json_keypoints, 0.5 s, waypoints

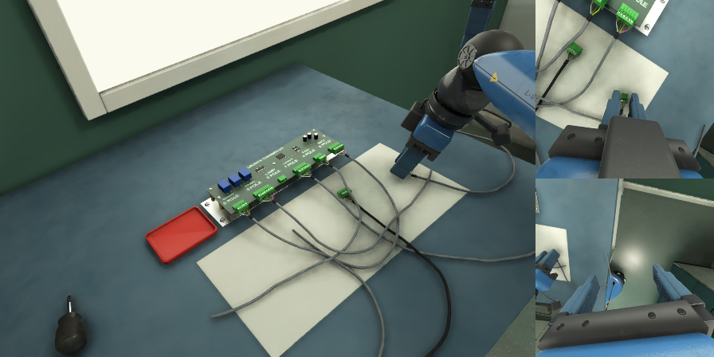R 644 -104 175, 1 0 -100, 52 -86 0, 94. L 557 118 19, 31 19 -93, 53 -85 0, 20. Camera 206 530 459, 69 -29 -67, -46 -88 -9
{"right": {"points": [643.3, -104.1, 295.0, 614.9, -55.1, 174.8, 674.0, -152.6, 175.1]}, "left": {"points": [520.7, 95.5, 130.9, 567.9, 101.7, 19.0, 546.9, 135.3, 19.0]}}

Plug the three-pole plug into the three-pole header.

{"right": {"points": [643.3, -104.0, 294.9, 615.0, -54.9, 174.7, 674.1, -152.5, 175.1]}, "left": {"points": [520.5, 96.2, 136.5, 562.5, 110.7, 24.6, 552.0, 127.7, 24.6]}}
